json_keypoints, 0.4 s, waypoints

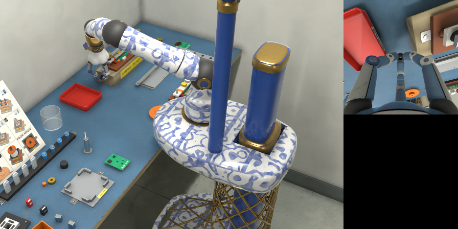R 608 -108 82, 1 -10 -100, -74 -67 6, 12, tips 0 -15 146, 12 7 146, -12 6 146. Base. Camera -479 1219 1275, 37 -67 -64, -87 -48 0
{"arm": {"points": [605.9, -96.1, 201.8, 619.5, -97.1, 81.4, 595.6, -118.7, 83.3], "thumb": [0.0, -14.9, 146.0], "index": [12.3, 7.0, 146.2], "middle": [-11.8, 6.5, 146.1]}, "base": [0.0, 0.0, 0.000]}

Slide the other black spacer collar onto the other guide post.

{"arm": {"points": [518.3, -121.5, 229.9, 527.1, -124.3, 109.8, 514.3, -139.5, 110.9], "thumb": [0.0, -7.3, 142.7], "index": [2.1, 1.2, 141.0], "middle": [-1.8, 1.4, 140.2]}, "base": [-0.1, 0.1, 0.000]}
